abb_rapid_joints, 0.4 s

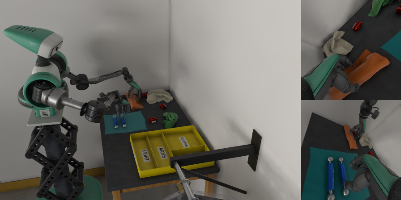R joints 75 29 -96 101 56 -45 28, 435 62 81, -1 1 -100, 57 82 0, 45, tips 15 17 124, 21 77 125, 4 77 125, -12 77 121, -27 80 109. L joints 33 27 -10 74 29 -81 0, 557 344 50, -26 1 -97, -97 2 26, 63, tips 15 -8 125, 21 -85 125, 4 -85 125, -13 -86 121, -27 -88 109. Torso joints 345. Base. Camera 329 -1633 1069, 16 87 -47, 98 -19 -3
T_ROB_R: MoveAbsJ [74.6,28.8,-95.6,101.3,55.7,-45.3,28.0], vmax, fine, tool0;
T_ROB_R: g_MoveTo 44.7;
T_ROB_R: Set_thumb [15.1,17.2,124.3];
T_ROB_R: Set_index [20.6,77.1,125.0];
T_ROB_R: Set_middle [3.8,76.7,124.8];
T_ROB_R: Set_ring [-12.4,77.2,121.4];
T_ROB_R: Set_little [-27.3,79.5,109.0];
T_ROB_L: MoveAbsJ [33.1,27.4,-9.6,74.2,29.1,-80.6,-0.4], vmax, fine, tool0;
T_ROB_L: g_MoveTo 62.6;
T_ROB_L: Set_thumb [15.2,-7.8,124.6];
T_ROB_L: Set_index [21.1,-85.4,125.5];
T_ROB_L: Set_middle [4.4,-85.4,125.0];
T_ROB_L: Set_ring [-12.7,-86.1,121.4];
T_ROB_L: Set_little [-27.3,-88.0,109.4];
Set_torso [344.9];
Set_base [0.0,0.0,0.0];

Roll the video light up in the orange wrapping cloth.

T_ROB_R: MoveAbsJ [74.7,28.8,-95.6,101.4,55.7,-45.4,28.0], vmax, fine, tool0;
T_ROB_R: g_MoveTo 44.9;
T_ROB_R: Set_thumb [15.2,17.0,124.3];
T_ROB_R: Set_index [20.6,77.2,125.0];
T_ROB_R: Set_middle [3.8,76.8,124.8];
T_ROB_R: Set_ring [-12.4,77.3,121.3];
T_ROB_R: Set_little [-27.3,79.7,109.0];
T_ROB_L: MoveAbsJ [17.5,30.3,-4.3,90.1,28.7,-65.5,3.9], vmax, fine, tool0;
T_ROB_L: g_MoveTo 62.5;
T_ROB_L: Set_thumb [15.3,-7.9,124.6];
T_ROB_L: Set_ring [-12.8,-86.2,121.3];
T_ROB_L: Set_little [-27.4,-88.1,109.4];
Set_base [0.1,0.0,0.0];
